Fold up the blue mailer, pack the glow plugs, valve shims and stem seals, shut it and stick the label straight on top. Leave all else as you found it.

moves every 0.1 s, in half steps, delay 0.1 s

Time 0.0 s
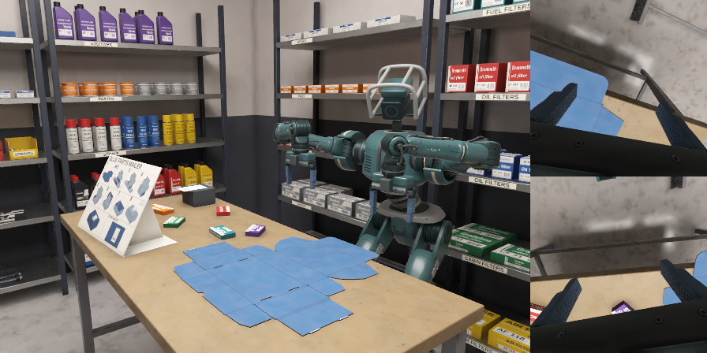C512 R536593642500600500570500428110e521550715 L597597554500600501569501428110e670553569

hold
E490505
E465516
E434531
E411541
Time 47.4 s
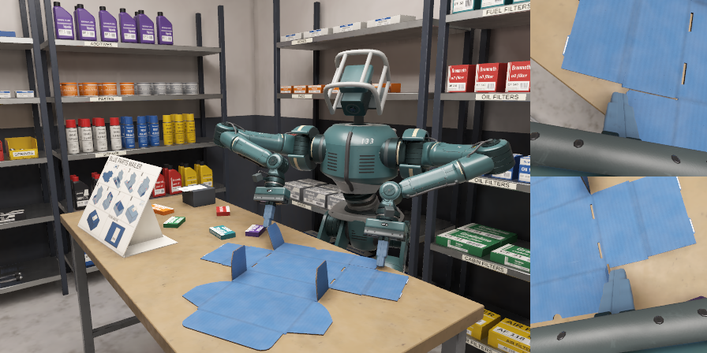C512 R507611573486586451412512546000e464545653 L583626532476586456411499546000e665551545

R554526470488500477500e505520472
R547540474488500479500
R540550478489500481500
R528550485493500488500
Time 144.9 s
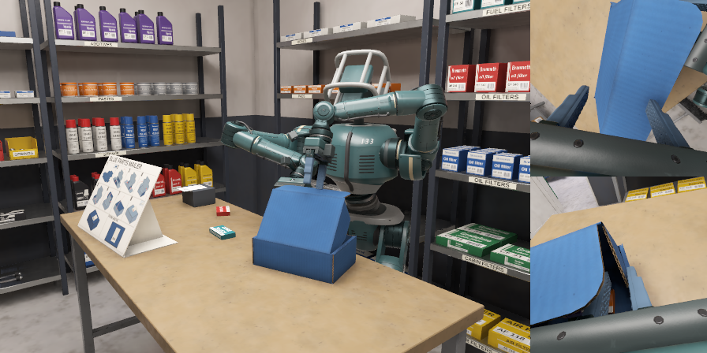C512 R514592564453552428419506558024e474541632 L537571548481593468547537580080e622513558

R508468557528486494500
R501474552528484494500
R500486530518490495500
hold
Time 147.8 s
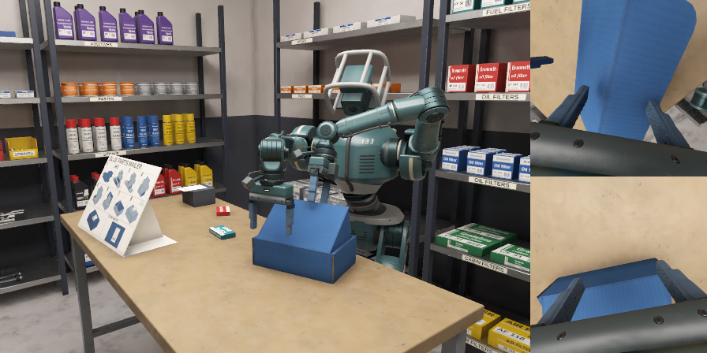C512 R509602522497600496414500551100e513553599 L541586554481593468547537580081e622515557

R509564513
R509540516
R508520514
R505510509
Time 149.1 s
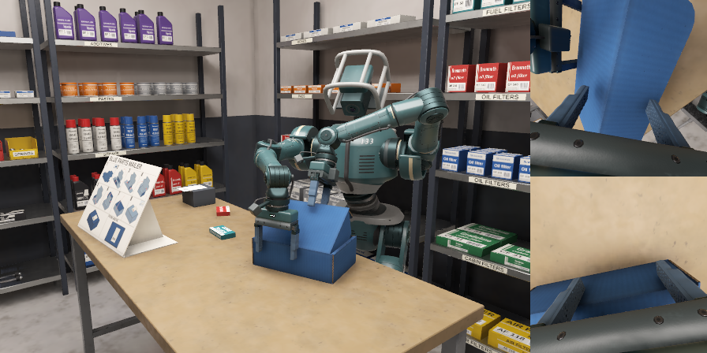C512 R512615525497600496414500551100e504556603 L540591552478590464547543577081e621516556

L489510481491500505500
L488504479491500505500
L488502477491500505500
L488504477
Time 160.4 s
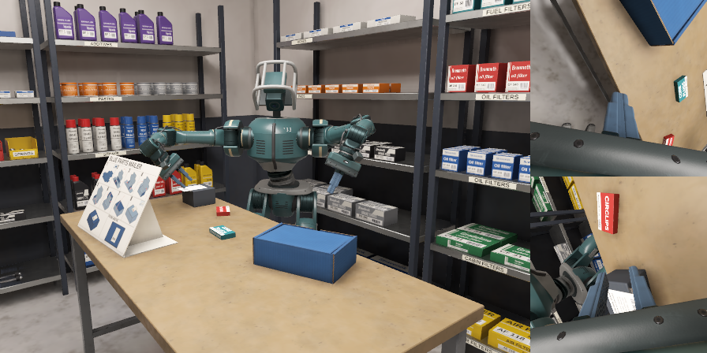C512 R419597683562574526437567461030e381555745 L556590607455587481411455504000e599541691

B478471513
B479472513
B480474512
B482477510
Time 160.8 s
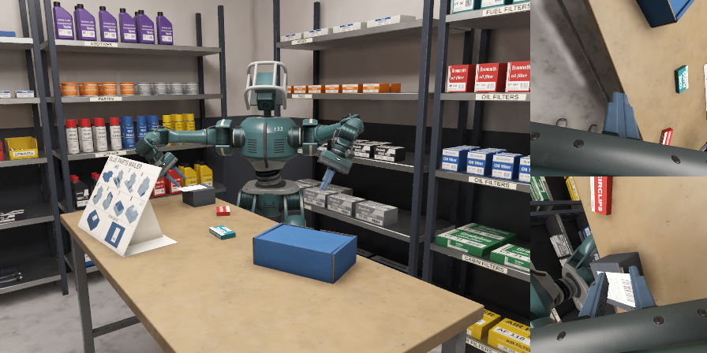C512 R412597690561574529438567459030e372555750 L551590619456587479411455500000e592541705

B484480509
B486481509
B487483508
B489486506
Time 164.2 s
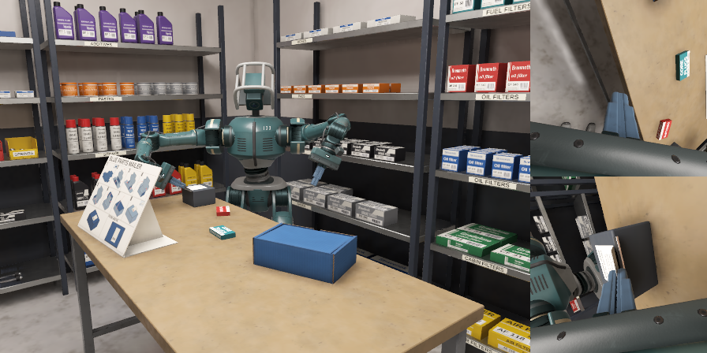C512 R412606706573554542457584468000e361561756 L546590633457587477411455496000e583541720

R498470498
R500460498
R502448500
R500442500
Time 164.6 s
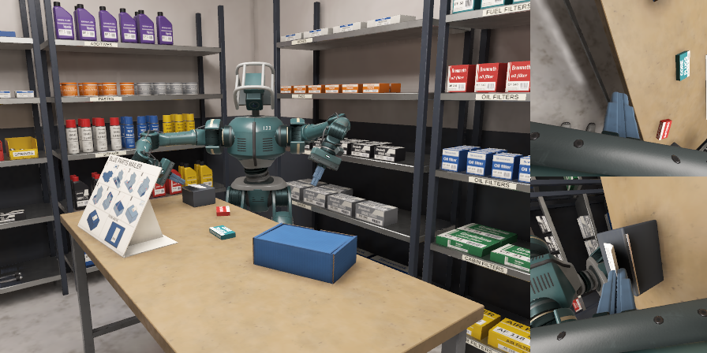C512 R412599705573554541456584467000e361559757 L546590633457587477411455496000e583541720

R500440500
R502442502e500478502
R502452502
R502468502
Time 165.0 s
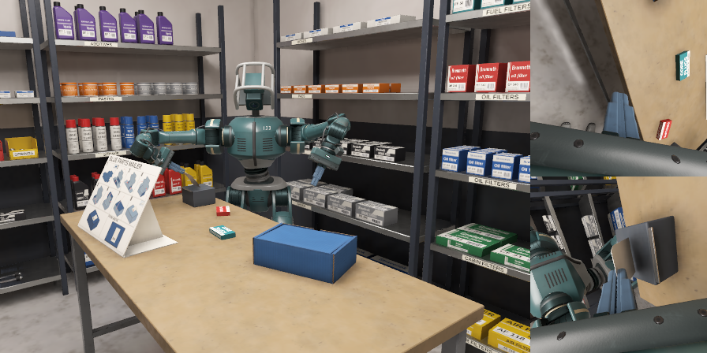C512 R412586706573554541456584467000e361555758 L546590633457587477411455496000e583541720

R500484500
hold
hold
hold
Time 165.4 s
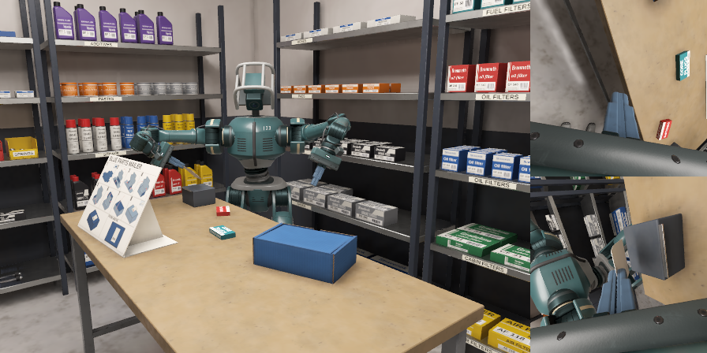C512 R412583706573554541456584467000e361555758 L546590633457587477411455496000e583541720

hold
hold
hold
R502500498
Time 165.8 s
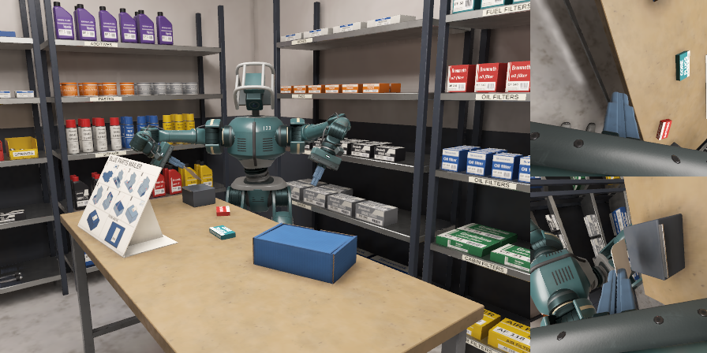C512 R412583706573554541456584467000e361555758 L546590633457587477411455496000e583541720

hold
hold
hold
R529494479496508494500
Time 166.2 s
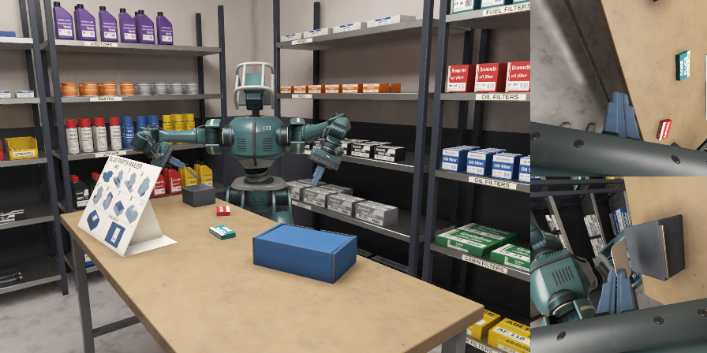C512 R412583705573554541456584467000e361555757 L546590633457587477411455496000e583541720

R558484455491514488500
R572478445489518484500
R570476447489518484500
R568476449491518484500
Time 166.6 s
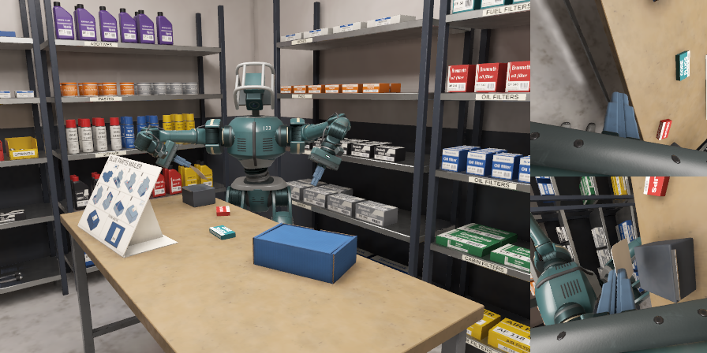C512 R424580697581550531460586467000e363555753 L546590633457587477411455496000e583541720

R571472443491520482500
R591460428491528478500e519498469
R610446413491536472500e524492463
R616438407495540470500
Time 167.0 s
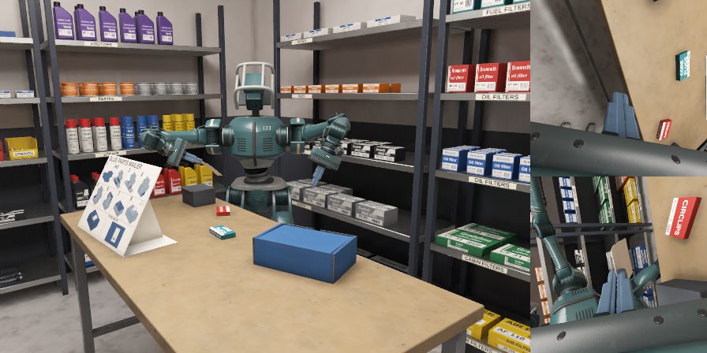C512 R441572683591539513467589468000e367555746 L546590633457587477411455496000e583541720

R610440407499542470500
R600442409503544472500
R590444414507544474500
R582452418509546476500
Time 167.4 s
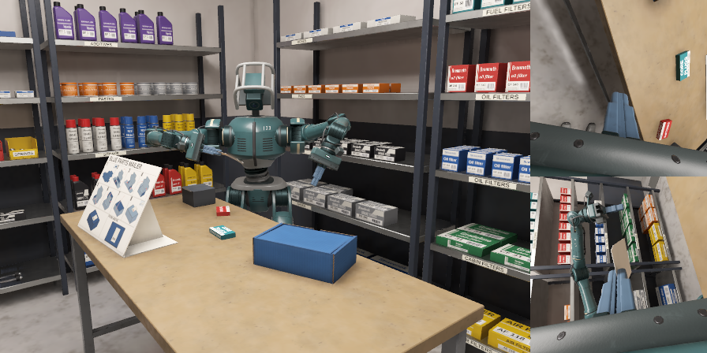C512 R464560664597519485477595477000e375555737 L546590633457587477411455496000e583541720

R575462422511546477500
R563472429515546479500
R555482431519546483500
R547494438521548487500
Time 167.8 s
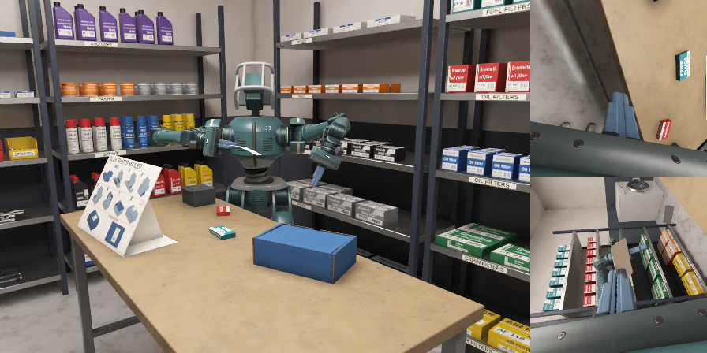C512 R479553648589508456487599492000e383551730 L546590633457587477411455496000e583541720

R542504446522548489500
R534516456524548491500
R524528463526546495500
R517540473526546501500e580408494
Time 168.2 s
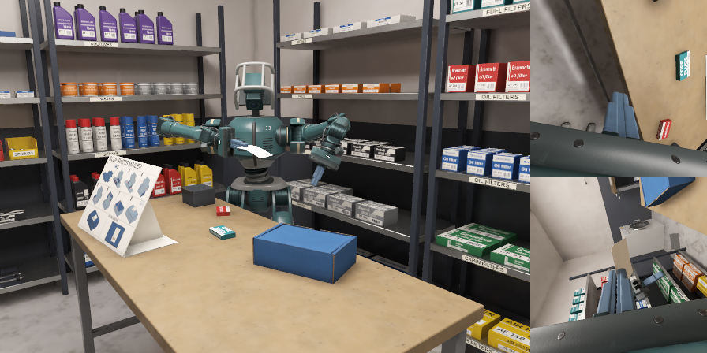C512 R488555638570512430496599512000e395535726 L546590633457587477411455496000e583541720

R509548484526548505500e590412500
R502554496526550509500e596420504
R494558506527548513500e590440504
R487562519527548517500e572466501
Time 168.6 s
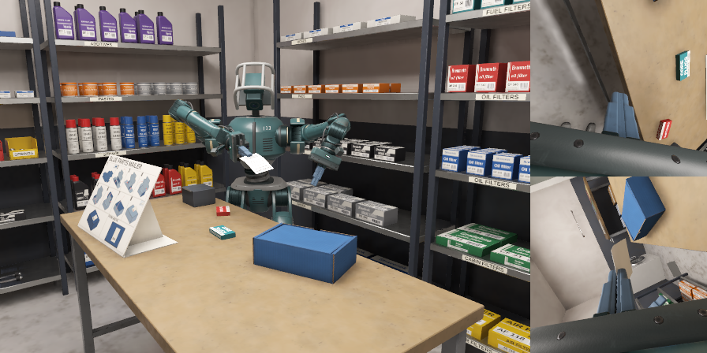C512 R489565635542529414499595532000e414520726 L546590633457587477411455496000e583541720

R481562531527546519500e552492494
R478558541525542521500e536508488
R476550545521538523500e534508490
R480536539517528519500
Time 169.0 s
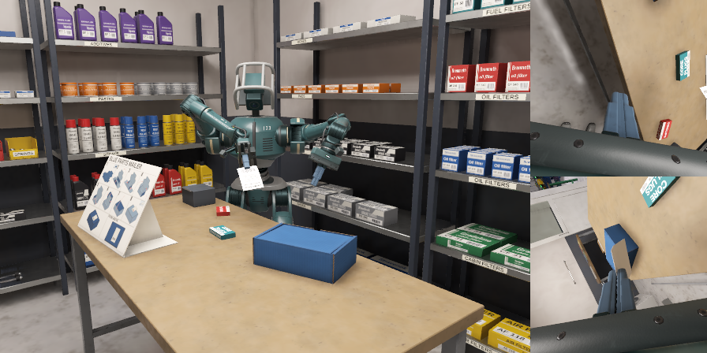C512 R485578642508548413499587549000e422519725 L546590633457587477411455496000e583541720

R485522529511520514500
R491508514504510508500
R496504504
hold
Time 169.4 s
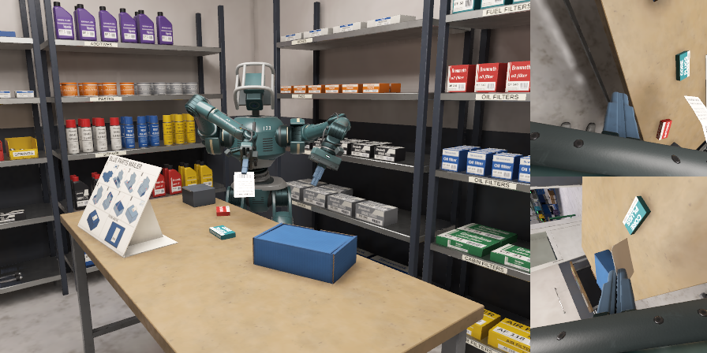C512 R482582647493554416497584554000e426519725 L546590633457587477411455496000e583541720

hold
hold
B501501499
B502503498
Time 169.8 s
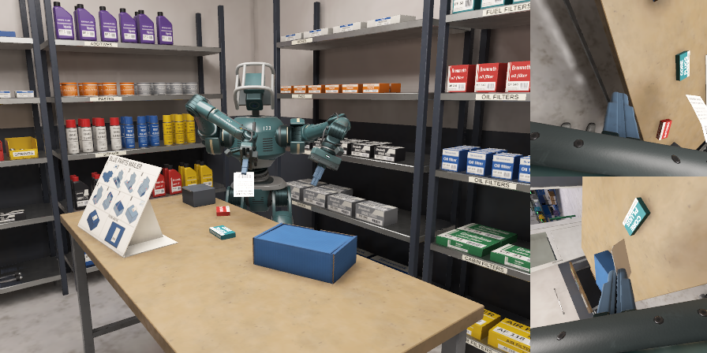C512 R482582647493554416497584554000e426519725 L546590633457587477411455496000e583541719

B503506497
B504509496
B505511494
B506513493
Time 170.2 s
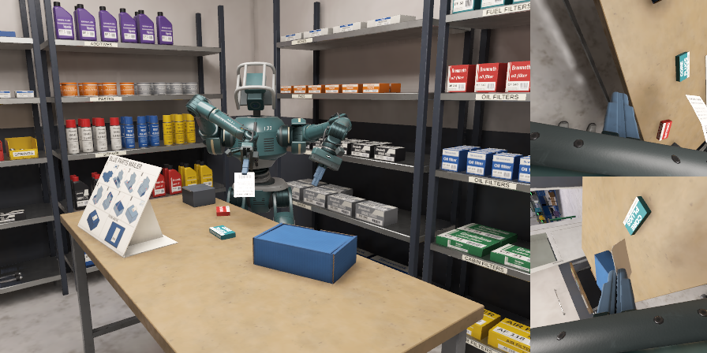C512 R483582646492554416498584554000e428519724 L547590631457587478411455497000e586541716

B508515491
B509518490
B510520489
B511522488
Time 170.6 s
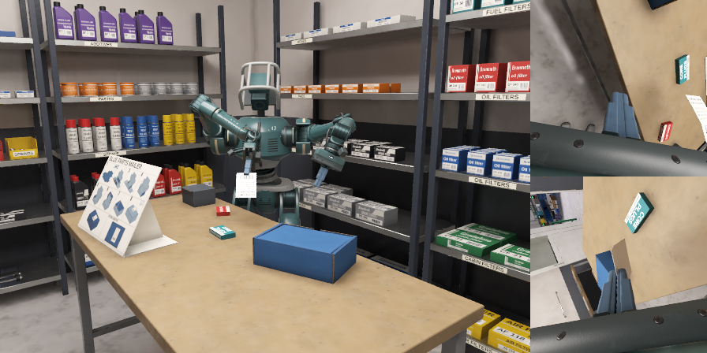C512 R486582642490554416499584554000e433519721 L549590626456587479411455500000e590541710

B512524487
B513526485
B514527485
B515529484
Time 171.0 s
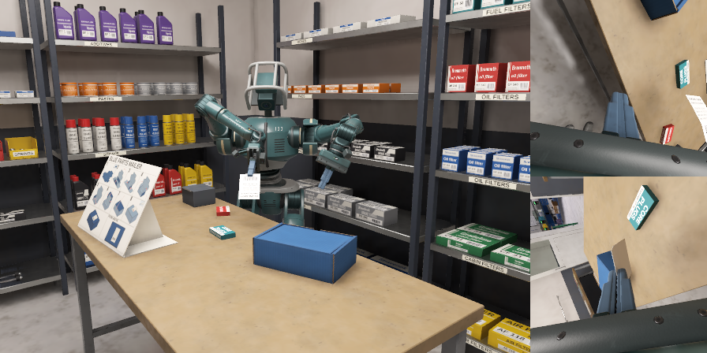C512 R489582637487554417502584554000e440519718 L552590618455587481411455503000e597541699

B516531483
B517533481
B518534481
B518535480
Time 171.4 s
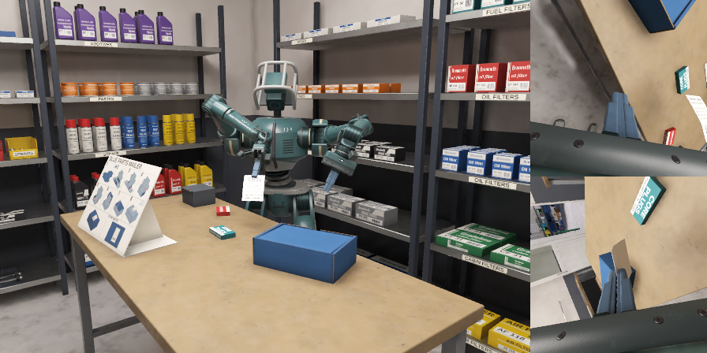C512 R494582629482554418504584554000e449519713 L555590607454587483411455508000e605541686

B519537480
R500500500500502500500 B519538479
B520538478
B520539478
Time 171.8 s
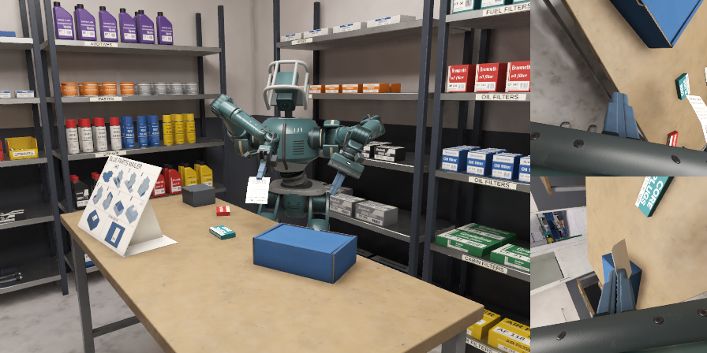C512 R499582620477554419508584554000e460519706 L559590595453587486412455513000e613541670

R500500500 B521540478
B521540478
B521541477
B521541477
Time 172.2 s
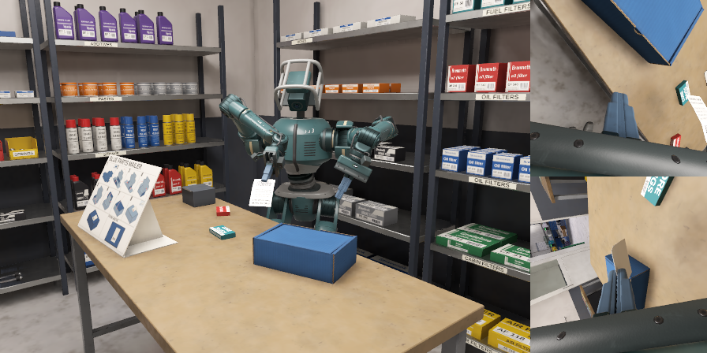C512 R503582610471554421512584553000e470519698 L561590581453587489413455519000e620541652

B522541477
B522541477
B521540477
B520540477
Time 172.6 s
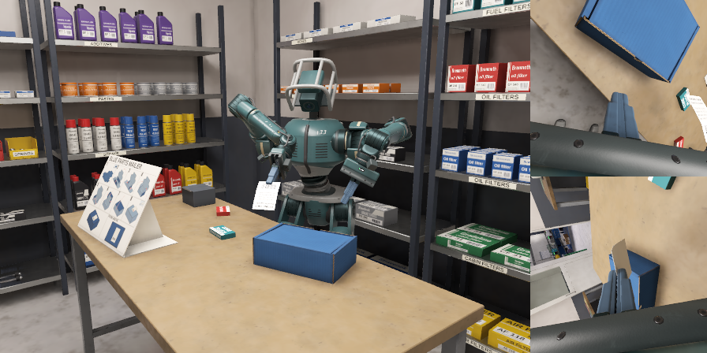C512 R507582599466554423515584552000e480519690 L563590566452587492414455525000e627541634

B520540478
B520540478
B520538478
B520537479
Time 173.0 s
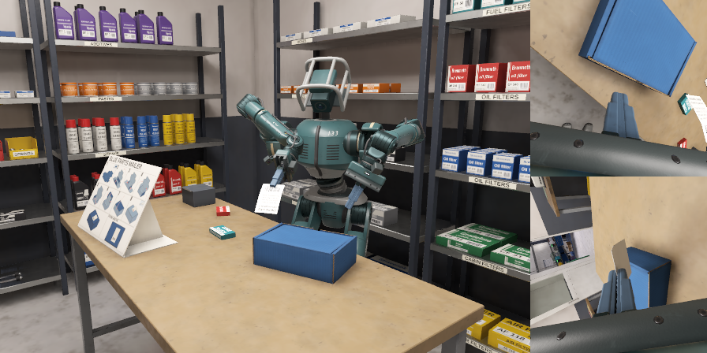C512 R510582589461554425519584551000e489519681 L564590552452587496416455530000e632541615

B519536480
B518535481
B517534481
B517532482
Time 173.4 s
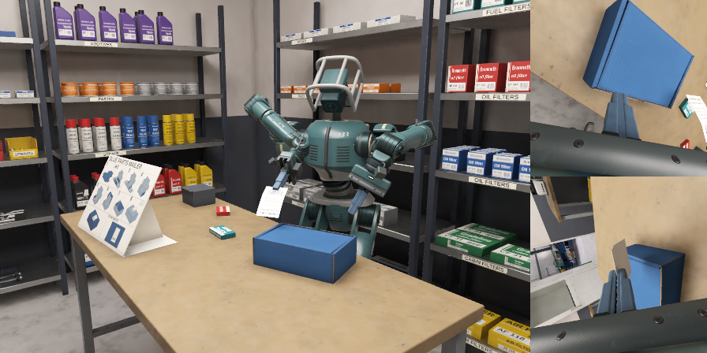C512 R512582580457554428522584550000e497519673 L564590539451587498418455535000e635541599

B516531483
B515529484
B513527484
B512525486
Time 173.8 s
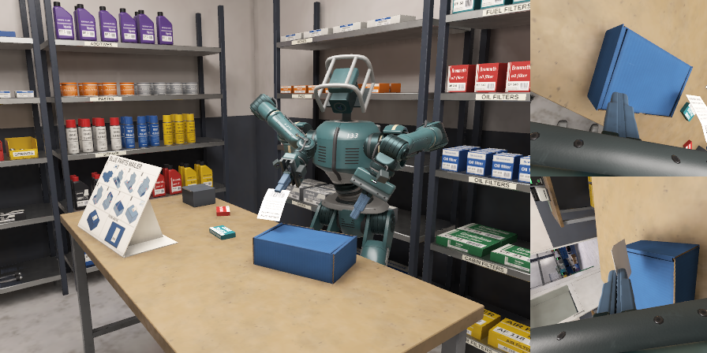C512 R514582571453554430524584549000e503519665 L563590529451587501420455540000e637541585

B512524487
B511521488
B510519489
B509517491
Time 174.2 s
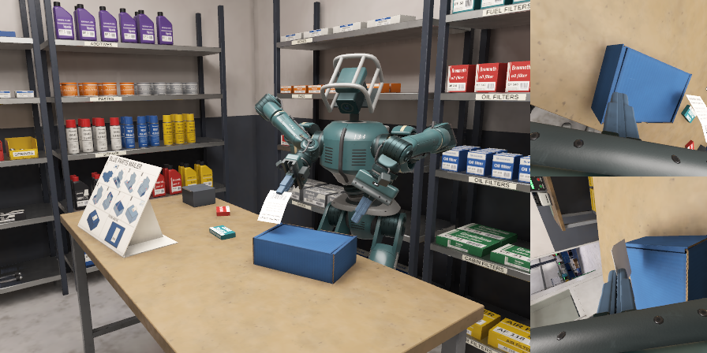C512 R514582565450554432526584548000e507519660 L562590521451587503421455543000e638541574

B508515492
B506513493
B505510494
B504508496
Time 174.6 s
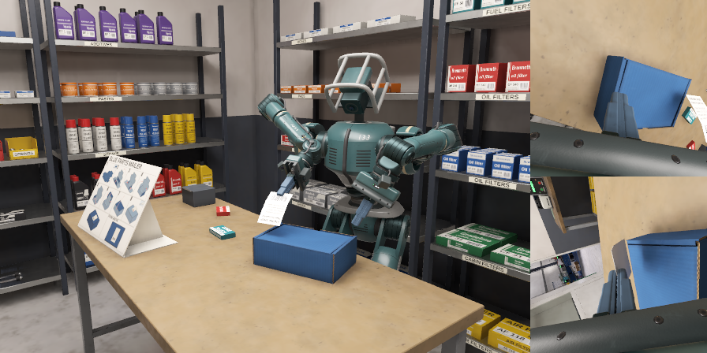C512 R515582561449554433527584547000e509519656 L561590516452587504422455544000e639541568

B502505497
hold
hold
hold
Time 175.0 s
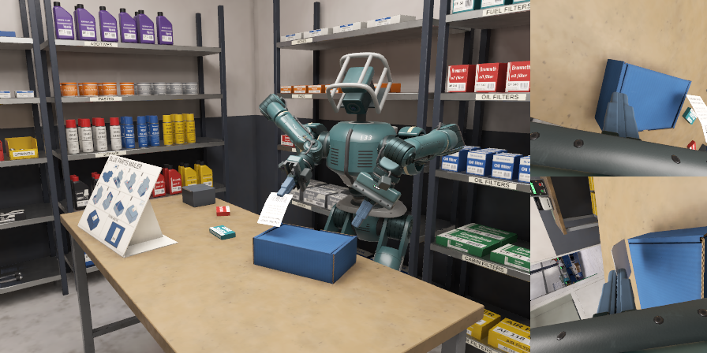C512 R515582560448554434527584547000e510519656 L561590514452587504423455545000e639541567

hold
hold
hold
R511500492
R524502483
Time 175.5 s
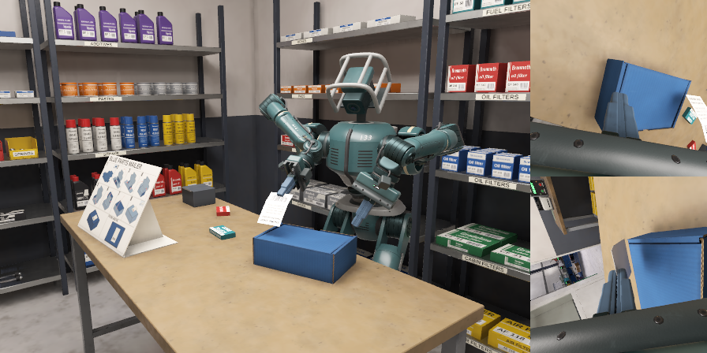C512 R515582560448554434528584547000e510519655 L561590514452587504423455545000e639541567

R541506471
R552508463
R559510458500502500500
R559510458
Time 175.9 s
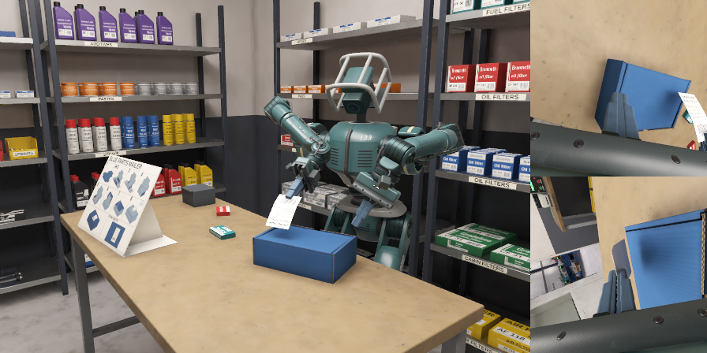C512 R524583554448554434528584547000e518523647 L561590514452587504423455545000e639541567

R551512464
R538514471e525534473
R524516483e511530480
R513518491
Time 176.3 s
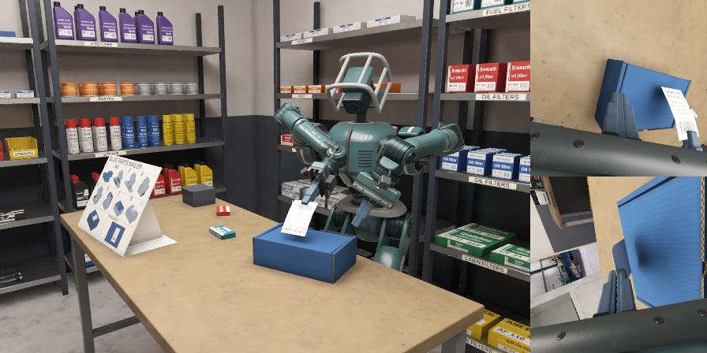C512 R534586547448554434528584547000e524530641 L561590514452587504423455545000e639541567

R507518495
R502522499
R500520500
R502520503e492518496 L497500502
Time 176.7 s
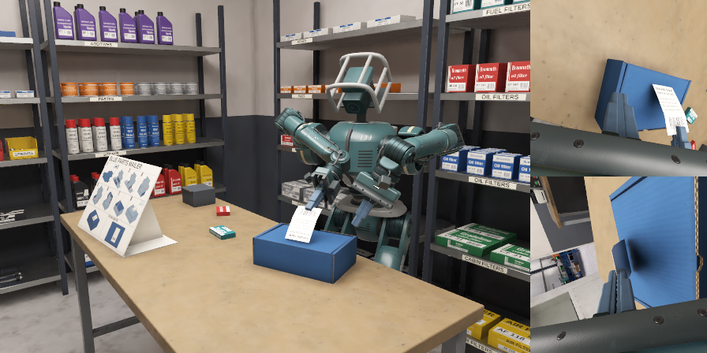C512 R535590546448554434528584547000e524532640 L561590514452587504423455545000e639541567

R506524508e487526495 L479506512
R505528511 L457510523
R505530511 L432516536500502500500
R505530511 L416520544
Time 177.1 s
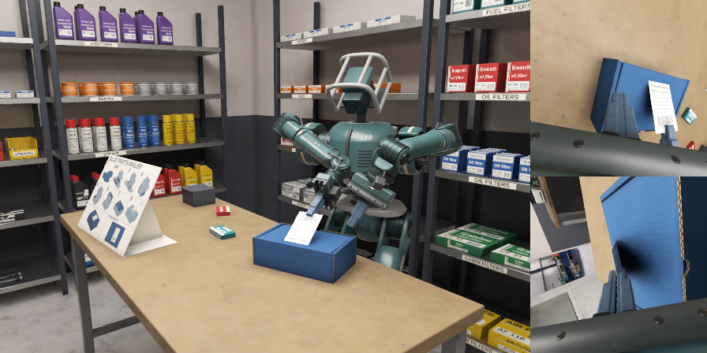C512 R536595548448554434528584547000e523536639 L555591518452587504423455545000e635541567

R504530509 L408524550
R503528508 L408522550
R502526503 L408524550
R501526502 L415530546498502501500
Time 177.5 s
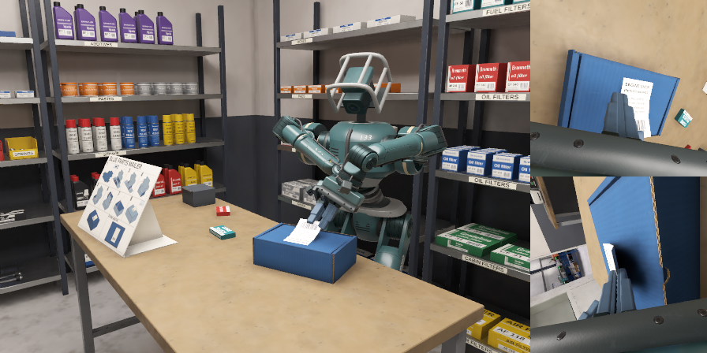C512 R537601549448554434528584546000e523539638 L536596528452587505423455545000e622543569

R500516500e495520496 L443540530
Re494510499 L475546513
L492540503
L498528501
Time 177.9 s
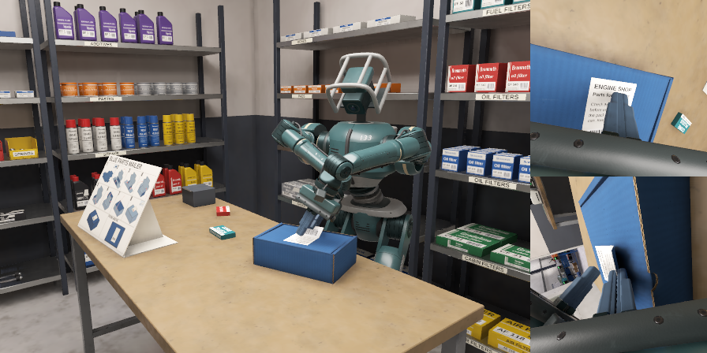C512 R537604549448554434528584547000e522542638 L526604534452587505424455546000e616547570

L500514500
hold
L500510500502500499500
hold
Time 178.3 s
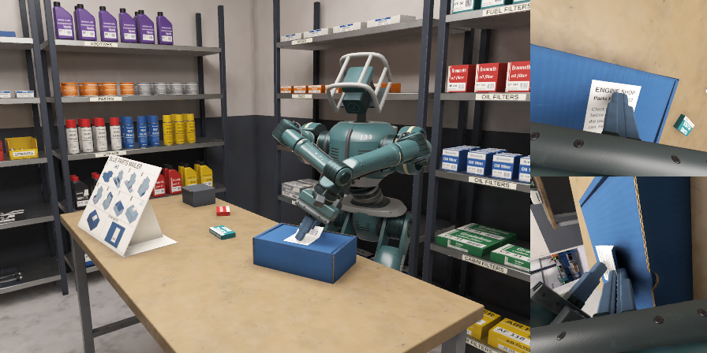C512 R537604549448554434528584546000e522542638 L525606534451587505424454546000e616548570

hold
R500500500500500500514
R501498502
R505496507
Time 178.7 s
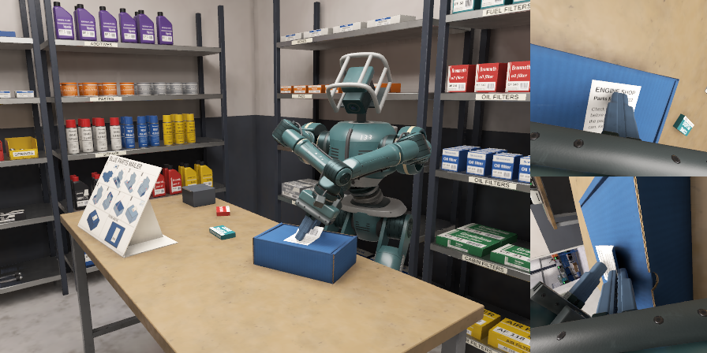C512 R537604549448554434528584546010e522542638 L525606534451587505424454546000e616548570

R509492513
R516488523
R517488527
R519484533
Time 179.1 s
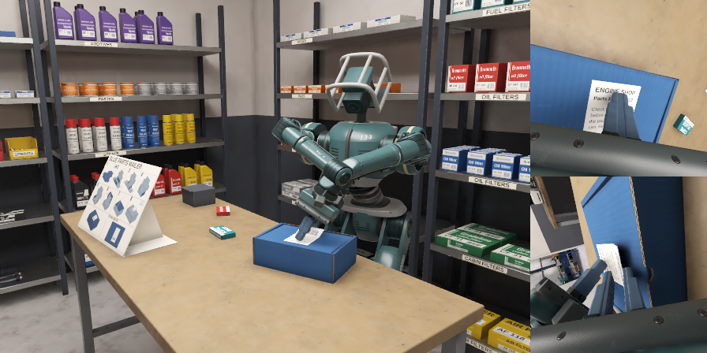C512 R540602554448554434528584546014e521539639 L525606534451587505424454546000e615548570

R514482534502498499500
R484478533502488496500
R452476529504476495500e426462555
R441478527504472495500e420464564
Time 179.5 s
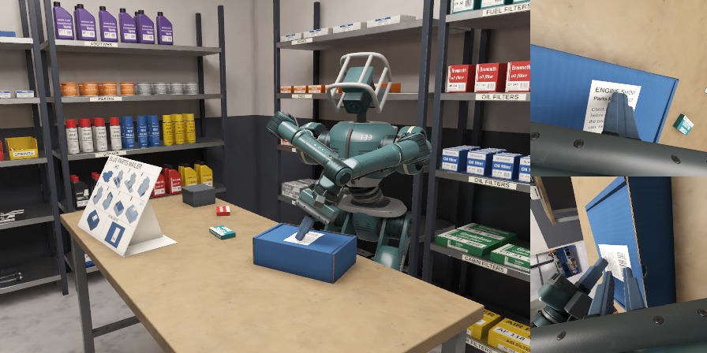C512 R537597561455556430525583550014e513533645 L525606534451587505424454546000e616548570

R449482524504474495500
R453484521504476495500
R449482521504476495500
R441478524504474495500
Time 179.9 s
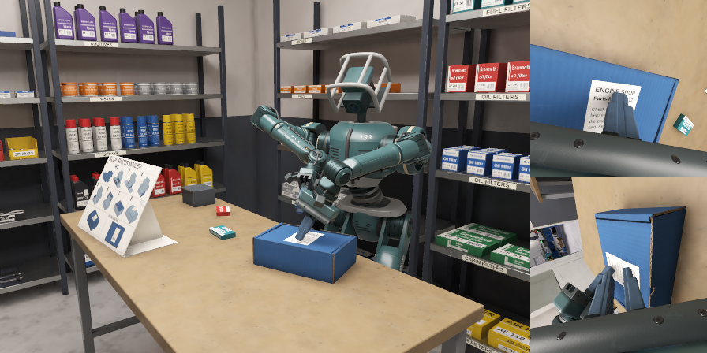C512 R527593566471559425518581556014e498529659 L525606534451587505424454546000e616548570

R436476528504470495500
R449480524504474495500
R464486515502482496500
R483494507502492499500
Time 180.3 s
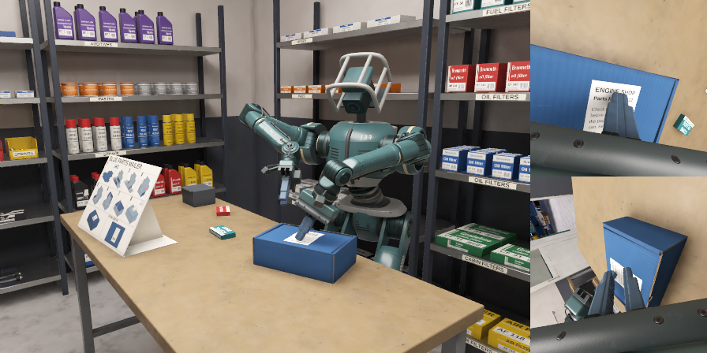C512 R516588571487561422510579560014e488527674 L525606534451587505424454546000e616548570

hold
R499502498
hold
hold
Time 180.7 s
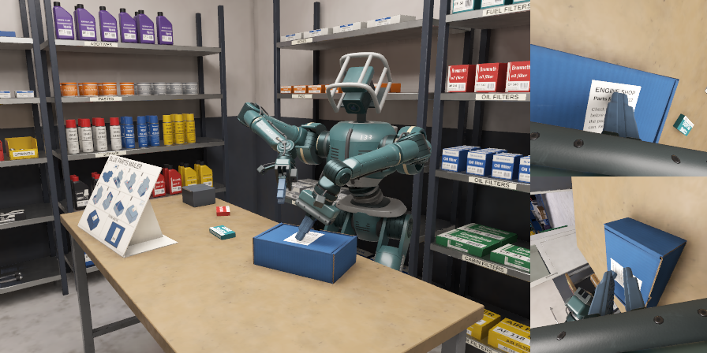C512 R515588571487561422510579561014e487527675 L525606534451587505424454546000e616548570

hold
R499502498
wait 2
R491500504502498499536 L502494503
R483496507502494499500e497490520 L507482510
R475490513500492500500e495486528 L517482527
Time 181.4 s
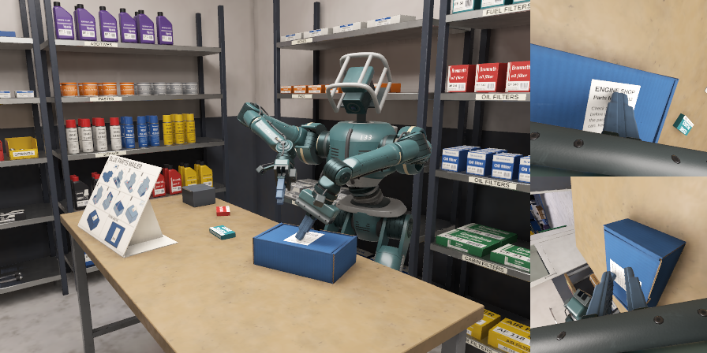C512 R514588572489562422509578561026e487526677 L526604535451587505424455546000e617547570

R471486518501492502500e490488534 L526490540e547462494
R468488520503490500500e483500539 L524508534
R468488520503490500500e479510539 L514518520
R467488519503490500500e477518541 L506522508
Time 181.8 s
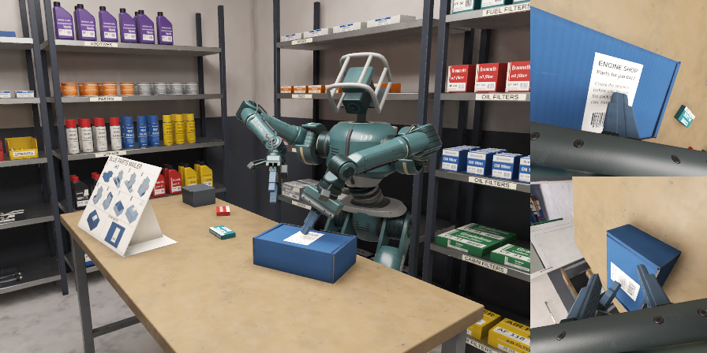C512 R507585576494563423504578563050e484526685 L530605541451587505424455546000e624542569

R468488518503490500500e478518538 L501516502
R467488519502490499500e484512536 L500510500
R467490519502490499500e488506535 L501508502
R468490520503490500500 L503494505
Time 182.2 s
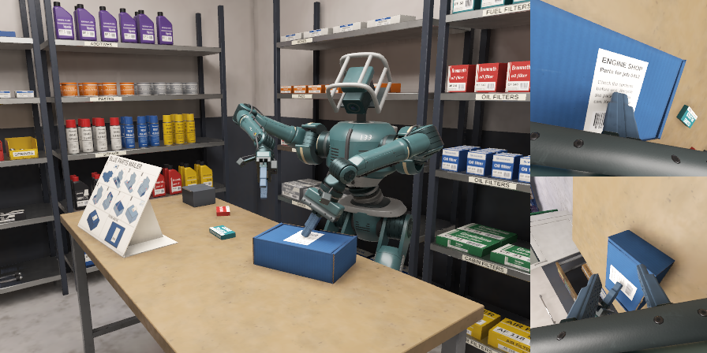C512 R500583580500564423500577564050e480528692 L530606542451587505424454546000e624542569

R468488520503490500500 L506480513
R468488520503490500500 L518480529
R468490520503490500500 L526488540
R472490515503492500500 L521510534
